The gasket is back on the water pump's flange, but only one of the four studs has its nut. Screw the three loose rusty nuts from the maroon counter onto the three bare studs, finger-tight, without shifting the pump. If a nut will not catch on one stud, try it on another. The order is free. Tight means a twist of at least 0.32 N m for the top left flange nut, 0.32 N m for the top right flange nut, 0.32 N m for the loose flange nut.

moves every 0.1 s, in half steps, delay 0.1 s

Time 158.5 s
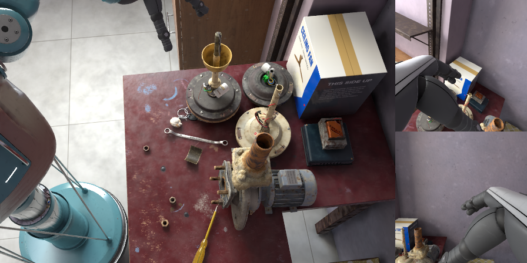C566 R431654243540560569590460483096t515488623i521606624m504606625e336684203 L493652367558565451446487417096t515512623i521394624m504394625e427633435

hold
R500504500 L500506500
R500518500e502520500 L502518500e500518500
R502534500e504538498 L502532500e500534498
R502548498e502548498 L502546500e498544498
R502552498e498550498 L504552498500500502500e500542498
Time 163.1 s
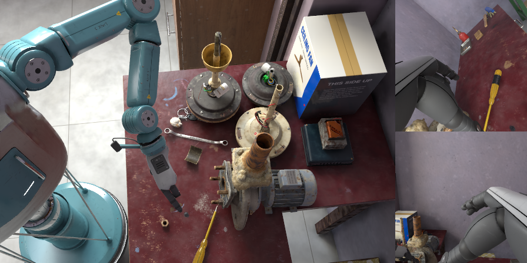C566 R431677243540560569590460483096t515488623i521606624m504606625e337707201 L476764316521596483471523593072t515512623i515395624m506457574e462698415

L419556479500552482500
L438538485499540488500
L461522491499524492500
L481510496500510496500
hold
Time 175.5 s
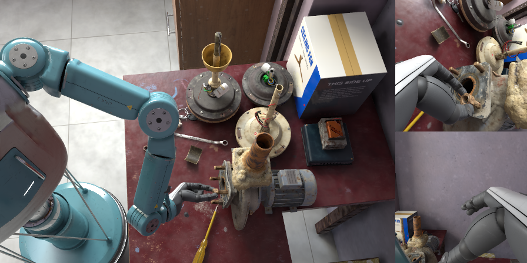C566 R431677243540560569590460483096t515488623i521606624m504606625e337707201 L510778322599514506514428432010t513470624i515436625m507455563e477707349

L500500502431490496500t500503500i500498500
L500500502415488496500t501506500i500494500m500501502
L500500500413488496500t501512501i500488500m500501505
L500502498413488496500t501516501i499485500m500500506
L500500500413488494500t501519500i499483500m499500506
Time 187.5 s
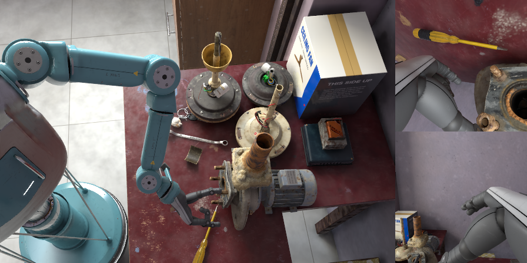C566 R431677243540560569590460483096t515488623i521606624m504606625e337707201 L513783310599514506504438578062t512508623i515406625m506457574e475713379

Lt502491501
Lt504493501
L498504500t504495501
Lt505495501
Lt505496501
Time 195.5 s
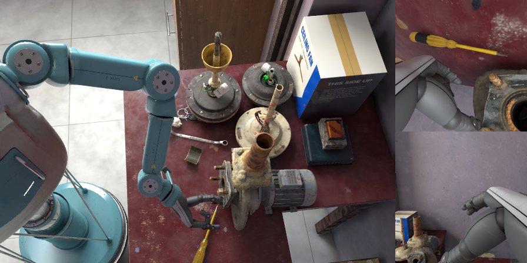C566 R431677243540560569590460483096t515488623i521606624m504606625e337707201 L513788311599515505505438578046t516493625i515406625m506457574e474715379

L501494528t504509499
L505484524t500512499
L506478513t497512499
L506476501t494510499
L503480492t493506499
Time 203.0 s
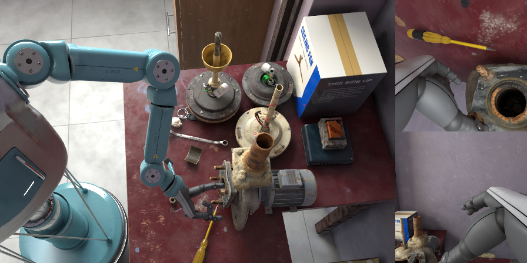C566 R431677243540560569590460483096t515488623i521606624m504606625e337707201 L515783315599515506505438578060t519506623i515406625m506457574e474712384

L501500478t496498500e505500477
L501508478t498495501
L498516482t500493501
L497522488t501492502
L496526498t503491502
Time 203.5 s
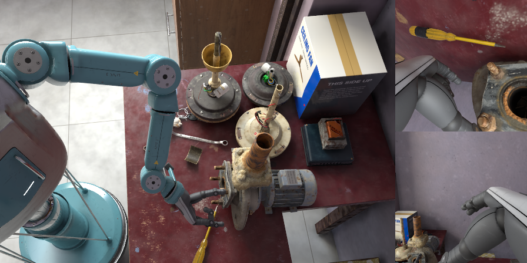C566 R431677243540560569590460483096t515488623i521606624m504606625e337707201 L515784310599514506504438578059t511505623i515406625m506457574e475714379

L495526509t506492502
L496520521t508494501
L497512529t510499500
L500502532t510504500
L504492530t509509500
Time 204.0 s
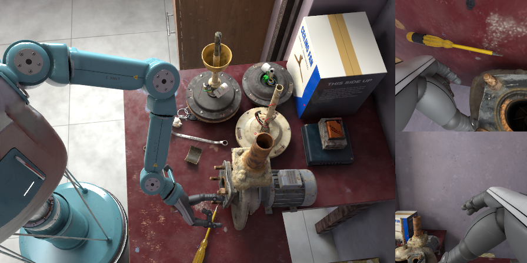C566 R431677243540560569590460483096t515488623i521606624m504606625e337707201 L514788313599515506505437578043t514489625i515406625m506457574e474715380

L507482521t504512499
L505476509t499513499
L506476497t495511498
L505480487t494509499
L504488481t493505499
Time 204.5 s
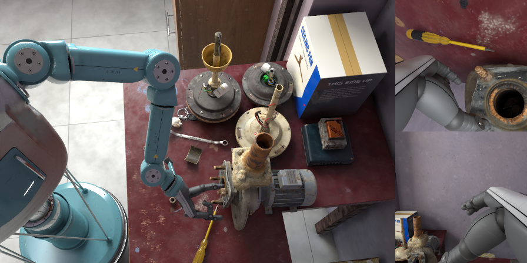C566 R431677243540560569590460483096t515488623i521606624m504606625e337707201 L515784316599515506505438578057t523503624i515406625m506457574e474712384

L501496476t493501500
L499508478t494498500
L498516482t495496500
L497524488t497494501
L496526497t501493501
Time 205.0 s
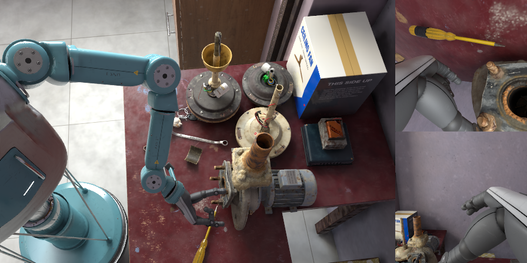C566 R431677243540560569590460483096t515488623i521606624m504606625e337707201 L516784310599514506504438578060t511506623i515406625m506457574e474714379

L495526509t504493501
L494522521t507493501e498502504
L497514529t510496501
L500504532t513501501
L502494532t514507501
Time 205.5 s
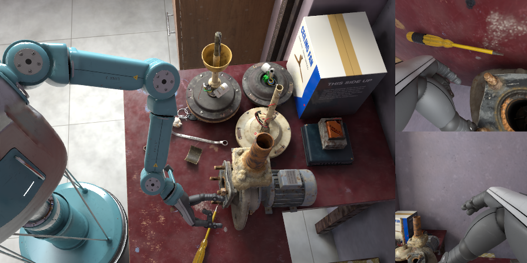C566 R431677243540560569590460483096t515488623i521606624m504606625e337707201 L515788312599515505505437578043t508490624i515406625m506457574e474715380

L507484527t512513501
L510476517t507518500
L510472503t499518499
L507480489t496513498
L502488482t494507498
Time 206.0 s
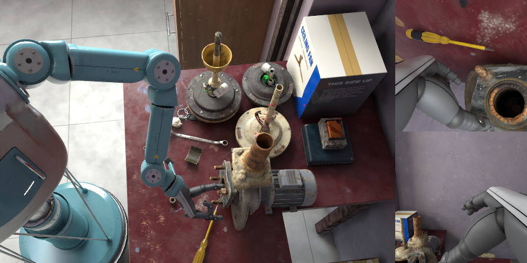C566 R431677243540560569590460483096t515488623i521606624m504606625e337707201 L516783316599515506504438578057t524504624i515406625m506457574e475711383

L499500478t493499500
L499508478t493496500
L498516482t493492501
L496522486t496490501
L496528497t500490501
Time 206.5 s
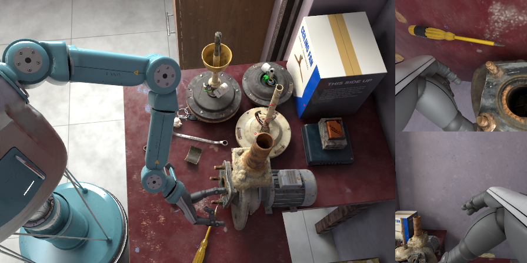C566 R431677243540560569590460483096t515488623i521606624m504606625e337707201 L516784311599514506504438578060t511506623i515406625m506457574e475714379

L495526509t504492501
L496520519t506494501
L497512527t509498501
L500504532t510503501
L504494532t510508501
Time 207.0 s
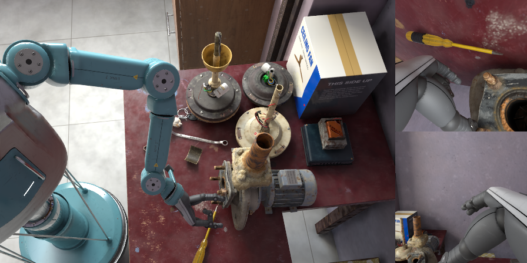C566 R431677243540560569590460483096t515488623i521606624m504606625e337707201 L515788312599515505505437578043t510489624i515406625m506457574e474715380

L507482525t508513500
L508474513t503517499
L508474499t497516499
L507480487t495512499
L504488479t493507499
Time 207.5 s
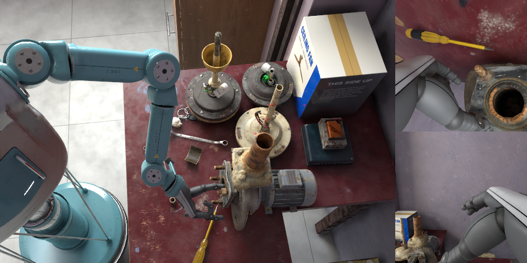C566 R431677243540560569590460483096t515488623i521606624m504606625e337707201 L516784316599515506504438578057t523504624i515406625m506457574e474712384

L501498478t493501499
L500508480t494497500e503504475
L498514482t496493501
L497512488t497491501
Lt500490501
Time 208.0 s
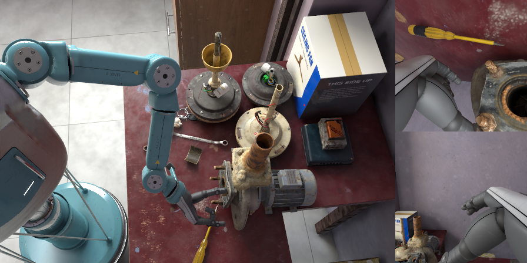C566 R431677243540560569590460483096t515488623i521606624m504606625e337707201 L516784311599514506504438578062t512508623i515406625m506457574e475713379

Lt503491501
Lt504492501
L498504500t505494501
Lt505495501
Lt506497501
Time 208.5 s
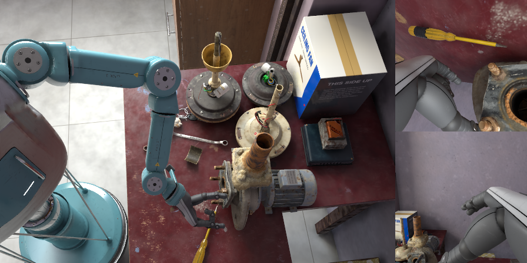C566 R431677243540560569590460483096t515488623i521606624m504606625e337707201 L516784310599515506505438578052t512498624i515406625m506457574e475713379

hold
L500506502t506499501
L500516502t506501500
L499522506
L498522514t507502500
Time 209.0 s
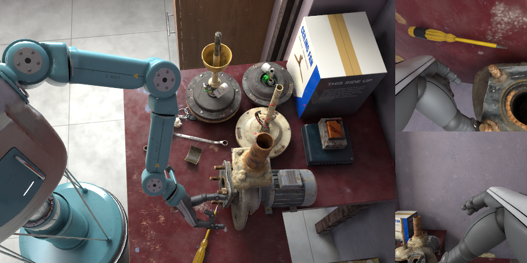C566 R431677243540560569590460483096t515488623i521606624m504606625e337707201 L516786310599514506505438578050t513496625i515406625m506457574e474714378

L499516522t507504500
L501508528t506507500
L503498528t504509500
L503488526t501511499
L504482518t497511499
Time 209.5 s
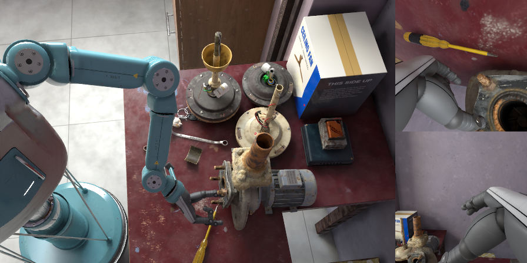C566 R431677243540560569590460483096t515488623i521606624m504606625e337707201 L516789315599515506505438578050t522496625i515406625m506457574e474714382

L505478507t495508498
L504480498t494504499
L503482490t496498500
L502486484t496496501
L502494480t497495501
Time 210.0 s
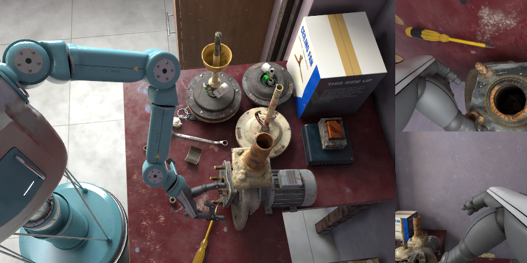C566 R431677243540560569590460483096t515488623i521606624m504606625e337707201 L517783315599515506505438578059t516505624i515406625m506457574e475712383

L501504478t498495501
L497512478t498493501
L496514484t500492501
L497512492t502492501
Lt504493501
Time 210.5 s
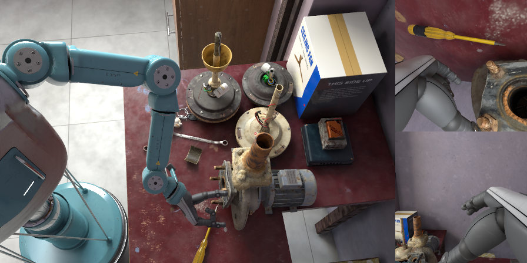C566 R431677243540560569590460483096t515488623i521606624m504606625e337707201 L517784310599514506504438578056t511502624i515406625m506457574e475713379

Lt504495500
Lt505496500
Lt505498500
Lt505499500
Lt506500500
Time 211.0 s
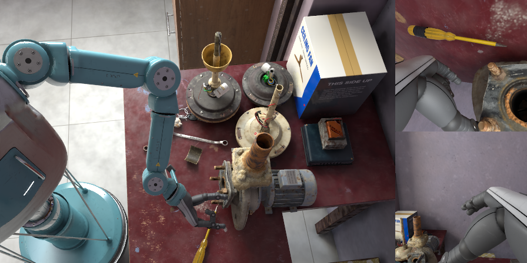C566 R431677243540560569590460483096t515488623i521606624m504606625e337707201 L517784310599515506505438578051t513497624i515406625m506457574e475713379

L498506502t506501501
L496516502
L495524507t506502501
L496524515t507502500
L497518525
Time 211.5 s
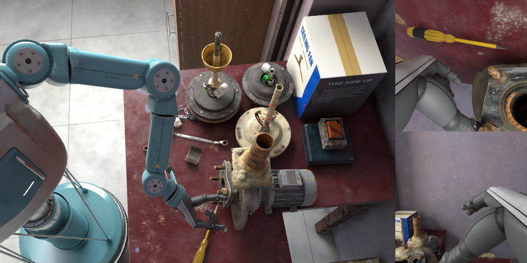C566 R431677243540560569590460483096t515488623i521606624m504606625e337707201 L516787310599515505505437578049t513496625i515406625m506457574e474715378

L500510530t508506499e500496514
L502500530t505509499e502490516
L505488524t502511499
L504482520t498512499
L503478508t495509499
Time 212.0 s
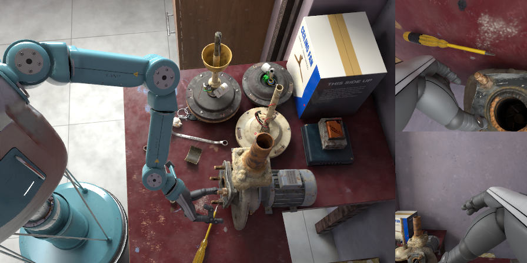C566 R431677243540560569590460483096t515488623i521606624m504606625e337707201 L516787316599515506505438578053t523499625i515406625m506457574e474713383

L504478498t493505499
L503482490t495498500
L502488486t496495500
L502496480
L501504478t498495501
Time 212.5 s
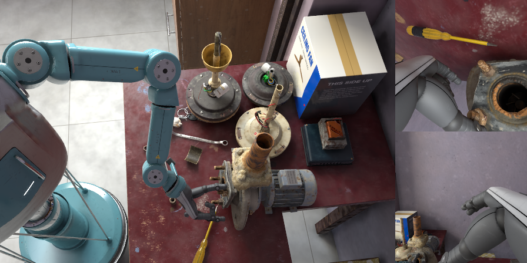C566 R431677243540560569590460483096t515488623i521606624m504606625e337707201 L517783314599515506504438578058t516504624i515406625m506457574e475711382

L497514478
L496520484t500494501
L495524493t502492501
L494526503t505492501
L495524513t507494501
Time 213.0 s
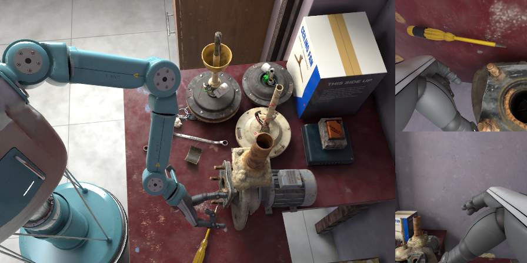C566 R431677243540560569590460483096t515488623i521606624m504606625e337707201 L516786310599514506505437578054t509500624i515406625m506457574e474715378

L499518522t509498501
L499508528t509502501
L499498528t508506500
L503488526t505509500
L506480519t501512499
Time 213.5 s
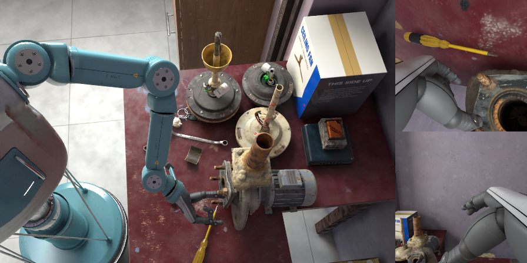C566 R431677243540560569590460483096t515488623i521606624m504606625e337707201 L515788315599515506505438578043t520490625i515406625m506457574e474714382

L505476507t497513499
L506478497t494510498
L505482487t493507498
L502486480t492503499
L499490476t495500500
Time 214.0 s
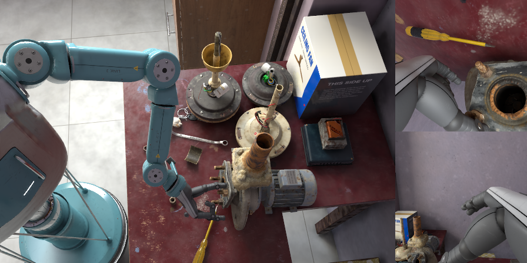C566 R431677243540560569590460483096t515488623i521606624m504606625e337707201 L517783315599515506505438578059t517505623i515406625m506457574e475712383

L498490482t496498500e506494485
L497490504t499496501
L495492523t501496501
L494504533
L496510531t501494500i500503500
